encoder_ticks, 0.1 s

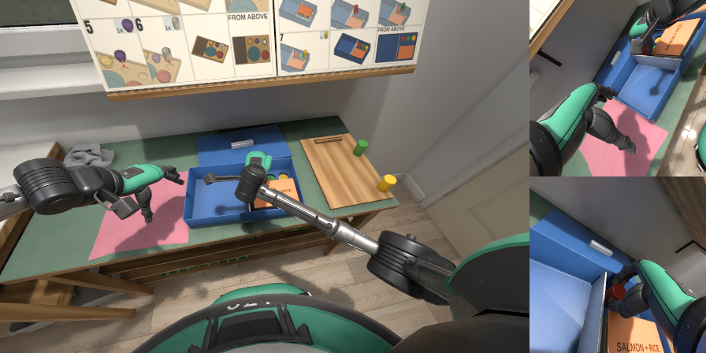R joints 27 17 -55 103 -22 -82 67, 497 -39 63, 26 -9 -96, 94 -19 28, 28, tips 15 26 124, 23 67 125, 5 71 125, -10 43 56, -22 42 51. L joints 28 81 -43 136 52 -49 30, 383 202 144, 0 0 -100, -87 50 0, 96, tips 15 12 123, 21 -106 124, 4 -106 125, -13 -107 122, -28 -104 102. Torso joints 282. Base. Head -8 49. Camera 113 -11 567, 58 -9 -81, -14 -99 1
2351,2241,1426,3222,1799,1113,2809,28,15,26,124,23,67,125,5,71,125,-10,43,56,-22,42,51,2365,2969,1561,3597,2643,1486,2389,96,15,12,123,21,-106,124,4,-106,125,-13,-107,122,-28,-104,102,282,0,0,2048,1956,2606

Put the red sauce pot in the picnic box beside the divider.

2350,2240,1425,3214,1799,1118,2811,13,16,57,112,21,54,121,5,52,116,-10,43,55,-21,42,51,2366,2967,1561,3594,2644,1484,2387,96,15,12,123,21,-106,124,4,-106,125,-13,-107,122,-28,-104,102,282,0,0,2048,1955,2604
